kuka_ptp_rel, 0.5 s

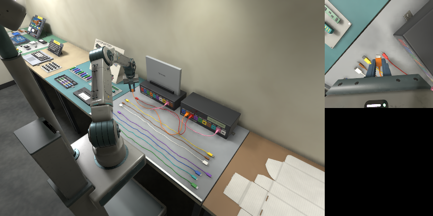R joints -51 54 -22 77 22 54 -27, 549 378 85, 0 -1 -100, 77 -64 0, 16. Torso joints 542. Base. Camera -180 -532 890, 58 49 -66, 64 -77 -1

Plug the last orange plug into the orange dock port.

PTP_REL {A1 0.67, A2 -1.26, A3 -5.23, A4 4.71, A5 5.41, A6 -1.08, A7 10.36}
GRIP(0.0)
